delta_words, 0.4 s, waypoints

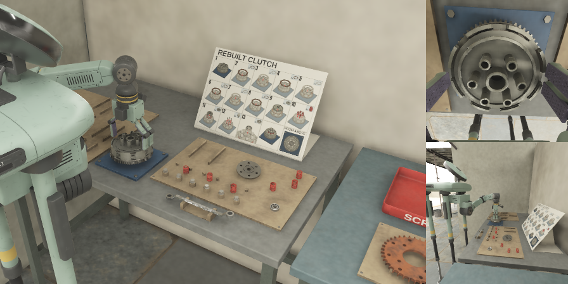R -241 790 1253, 0 100 0, 88 0 -47, 120. Base. Camera 856, 1 53 85, 100 -3 0

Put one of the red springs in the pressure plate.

R right 3 up 23 near 1 tipaway 0 close 40
